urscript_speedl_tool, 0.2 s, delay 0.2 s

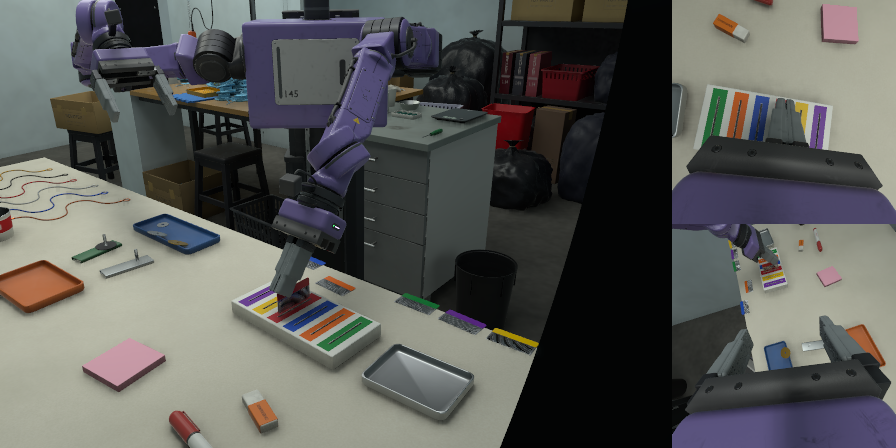R -346 183 966, 47 67 -57, -75 -3 -66, 94. L -85 391 690, -41 79 -45, -74 0 68, 0. Camera 461, -1 39 92, 100 2 0

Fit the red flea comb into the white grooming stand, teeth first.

speedl(in_tool([0.000, 0.000, 0.000, 0.00, 0.00, 0.00]), a=5) # right
rq_move(0) # right
speedl(in_tool([-0.011, 0.000, 0.017, 0.00, 0.00, 0.00]), a=5) # left
rq_move(254) # left
